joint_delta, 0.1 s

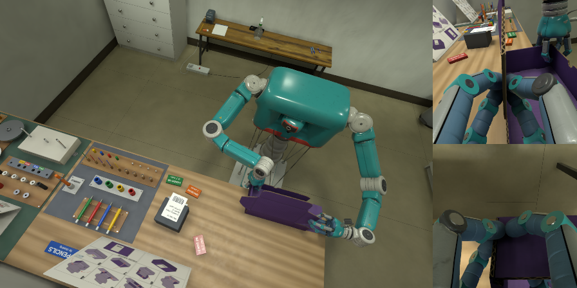R joints 71 33 -61 99 76 -98 26, 442 -93 29, 0 0 -100, 65 76 0, 4, tips 0 -9 115, 10 0 115, 0 9 115, -19 0 120. L joints 45 42 -25 70 -41 70 -135, 554 176 146, 5 -100 -1, -80 -5 60, 0, tips 0 7 122, 8 0 122, 0 -7 123, -7 0 123. Torso joints 363. Base. Camera 920 -202 1077, -51 -12 -85, -36 93 8

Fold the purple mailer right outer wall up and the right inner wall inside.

R499498499498498504497496t500504498i488500492m500490494r525500483 L501498497499499501502499t498482487i479497487m496531473r531497473 B500500500
